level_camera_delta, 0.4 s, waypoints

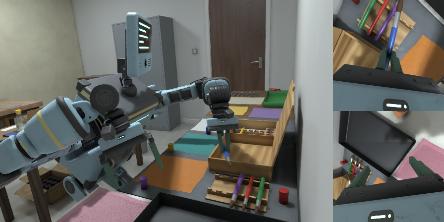R -101 294 526, 30 94 -15, -93 25 -27, 110. L 186 373 794, 2 96 -27, -99 4 10, 13. Base. Camera 495, -2 25 97, 100 9 0

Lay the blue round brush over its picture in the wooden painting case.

L519487578500450504495 B500500500
